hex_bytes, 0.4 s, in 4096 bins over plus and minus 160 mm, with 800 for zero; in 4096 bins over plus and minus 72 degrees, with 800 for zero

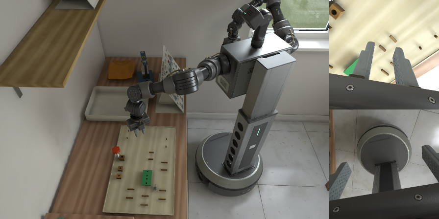R 448 1068 1551, 0 100 0, 93 0 38, 110. L -156 1084 839, 0 100 0, 87 -1 49, 30. Base. Camera 2063, -2 73 68, 100 2 0

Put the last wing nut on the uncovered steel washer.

80080080080080080000042E6C997C8027FB61DBA5800800800
